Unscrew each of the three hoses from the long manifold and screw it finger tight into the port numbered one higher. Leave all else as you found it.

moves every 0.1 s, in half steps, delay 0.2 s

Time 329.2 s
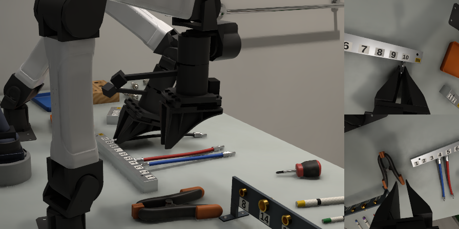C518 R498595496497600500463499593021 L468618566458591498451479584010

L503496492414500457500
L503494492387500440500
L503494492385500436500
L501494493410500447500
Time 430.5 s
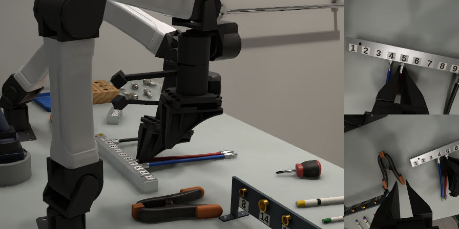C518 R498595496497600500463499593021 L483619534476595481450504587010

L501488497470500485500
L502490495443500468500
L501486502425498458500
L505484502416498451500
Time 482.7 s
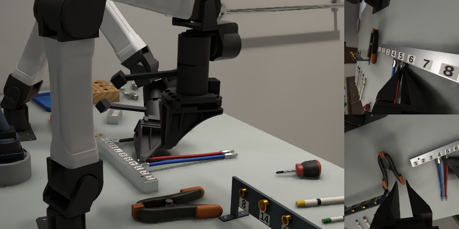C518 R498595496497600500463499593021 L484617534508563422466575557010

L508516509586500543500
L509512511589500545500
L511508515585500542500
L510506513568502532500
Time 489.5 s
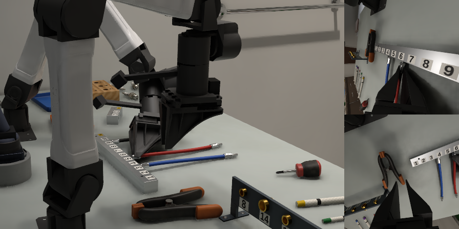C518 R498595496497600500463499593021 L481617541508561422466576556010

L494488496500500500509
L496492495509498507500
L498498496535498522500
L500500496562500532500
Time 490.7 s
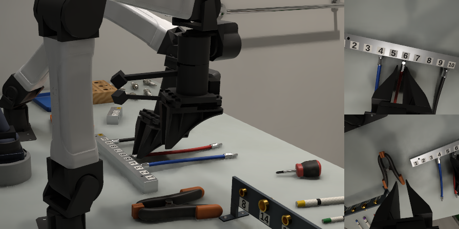C518 R498595496497600500463499593021 L481617540473595486450498586019

hold
hold
hold
L499508498503500503512
hold
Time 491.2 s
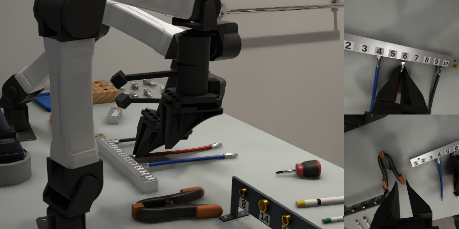C518 R498595496497600500463499593021 L481617541468594494450489586010

L499508498
hold
L499504498
L499496498
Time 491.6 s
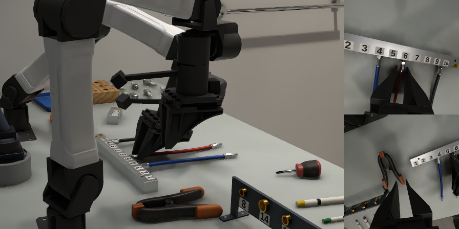C518 R498595496497600500463499593021 L481617541467594494450488586022

L502488499502500499500
L504482498
L506476499501500497500
L506472499499500494500
L504476500499500494500
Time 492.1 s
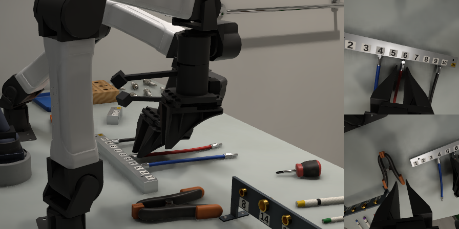C518 R498595496497600500463499593021 L481616541467594494450488586022

L504476500499500494500
L504476500
hold
L504480498
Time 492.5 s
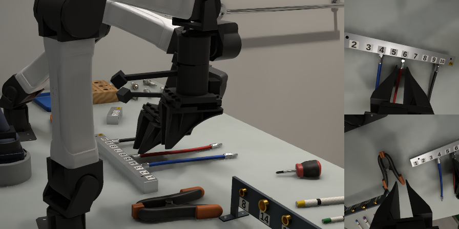C518 R498595496497600500463499593021 L482614541468595494450489586022

hold
hold
hold
L502492499500500496508
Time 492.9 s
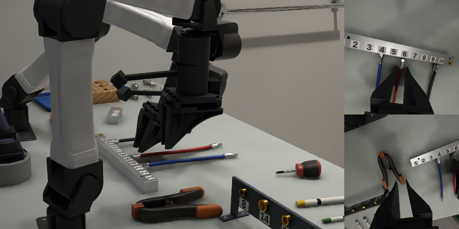C518 R498595496497600500463499593021 L482613541469595494450489586022

L502498499503500497500
L500508500504498498500
L496518500504500500500
L493524499
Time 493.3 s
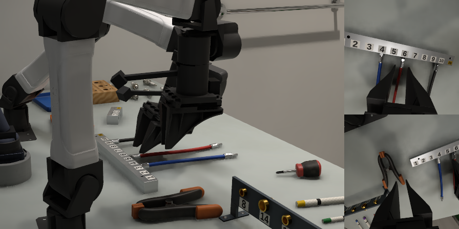C518 R498595496497600500463499593021 L482613541469595495450489586030

L492526497503500501500
L492524497
L492520497
L495514498
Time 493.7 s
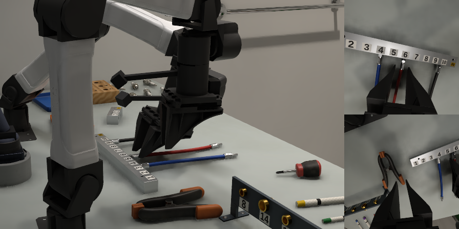C518 R498595496497600500463499593021 L481616541469595495450488586030

hold
hold
L497504499500500500489
hold
hold
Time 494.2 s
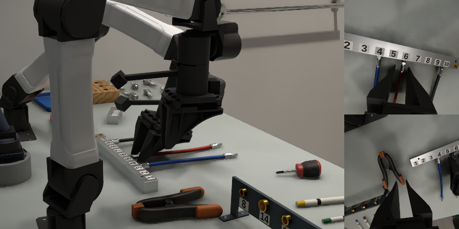C518 R498595496497600500463499593021 L481618541469595496450487586030

hold
L499500498500500500488
hold
hold
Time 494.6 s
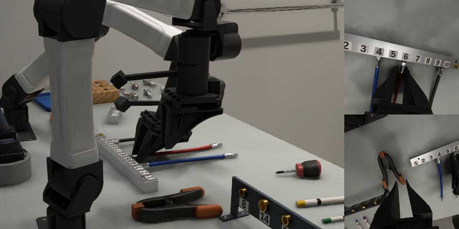C518 R498595496497600500463499593021 L481618541468595496450487586019

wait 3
L502492495494500496500
L505484496485500491500
L501482493462502477500
L501482493434502463500
L499480494416502451500
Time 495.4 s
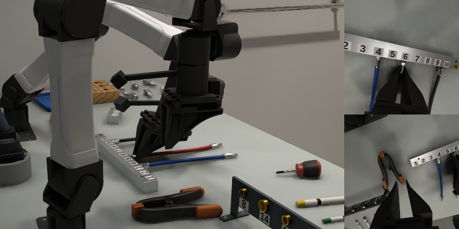C518 R498595496497600500463499593021 L481618541469595494450489586010

L498480494408502448500
L496476495407502446500
L494474496411502451500
L492476497432502464500
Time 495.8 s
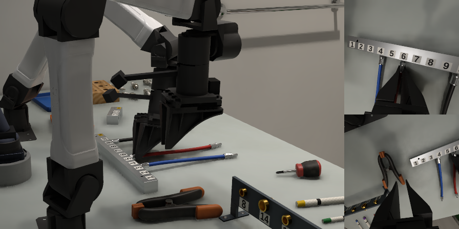C518 R498595496497600500463499593021 L481617541492589456453535581010

L492478497456502478510
L494482496481502491509
L497490493501502502500
L498498496529500518500
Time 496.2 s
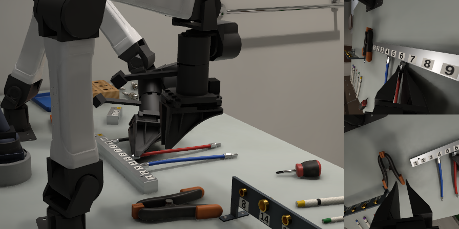C518 R498595496497600500463499593021 L481616541510565425466573559020

L501502497559498531500
L503506497579500542500
L499510498589500549500
L496506502590500553500
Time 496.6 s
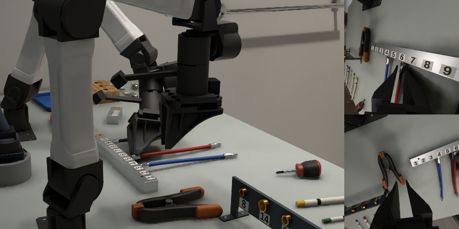C518 R498595496497600500463499593021 L481616540504575434460562568019

L494500502587500550500
L493502503566500537500
L494506501541500524487
L496506502516500511500
